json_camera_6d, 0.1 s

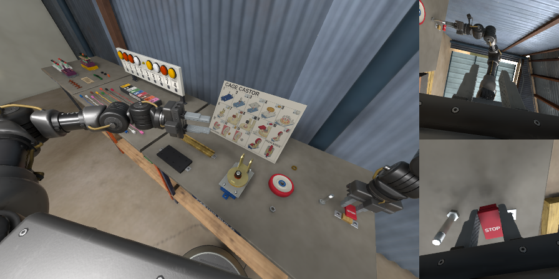R 527 251 522, 0 69 72, 86 37 -36, 30. L -10 -44 421, 97 17 -16, 0 -69 -72, 34. Base. Camera 596, 0 -70 -72
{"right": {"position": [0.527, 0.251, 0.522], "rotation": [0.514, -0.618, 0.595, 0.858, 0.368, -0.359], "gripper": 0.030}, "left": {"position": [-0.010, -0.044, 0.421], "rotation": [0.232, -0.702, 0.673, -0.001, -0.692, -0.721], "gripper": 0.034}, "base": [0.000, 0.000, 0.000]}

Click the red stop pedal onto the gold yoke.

{"right": {"position": [0.515, 0.217, 0.491], "rotation": [0.514, -0.617, 0.596, 0.858, 0.367, -0.360], "gripper": 0.022}, "left": {"position": [-0.011, -0.044, 0.420], "rotation": [0.232, -0.702, 0.673, -0.002, -0.692, -0.722], "gripper": 0.034}, "base": [0.000, 0.000, 0.000]}
